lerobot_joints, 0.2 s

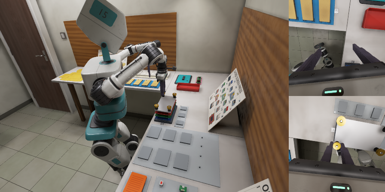R joints 121 -10 -120 80 -50 65 98, 414 91 927, 1 0 -100, -43 -90 0, 29. L joints 94 65 -79 111 97 -103 -55, 411 310 979, 0 0 -100, 97 -22 0, 122. Torso joints 328. Base. Camera 226 -939 1516, 4 86 -50, 99 -10 -9
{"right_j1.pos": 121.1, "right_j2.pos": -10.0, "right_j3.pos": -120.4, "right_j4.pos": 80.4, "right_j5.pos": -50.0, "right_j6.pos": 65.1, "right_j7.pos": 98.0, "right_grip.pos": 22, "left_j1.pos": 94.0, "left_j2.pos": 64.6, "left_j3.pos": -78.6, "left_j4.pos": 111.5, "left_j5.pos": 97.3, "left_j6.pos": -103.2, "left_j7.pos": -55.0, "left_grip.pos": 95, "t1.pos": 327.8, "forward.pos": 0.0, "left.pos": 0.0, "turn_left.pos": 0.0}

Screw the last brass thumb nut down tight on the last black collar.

{"right_j1.pos": 122.6, "right_j2.pos": -10.5, "right_j3.pos": -121.7, "right_j4.pos": 80.6, "right_j5.pos": -47.9, "right_j6.pos": 64.2, "right_j7.pos": 115.5, "right_grip.pos": 11, "left_j1.pos": 94.2, "left_j2.pos": 64.5, "left_j3.pos": -78.5, "left_j4.pos": 111.4, "left_j5.pos": 97.4, "left_j6.pos": -103.4, "left_j7.pos": -54.9, "left_grip.pos": 95, "t1.pos": 326.6, "forward.pos": 0.0, "left.pos": 0.0, "turn_left.pos": 0.0}
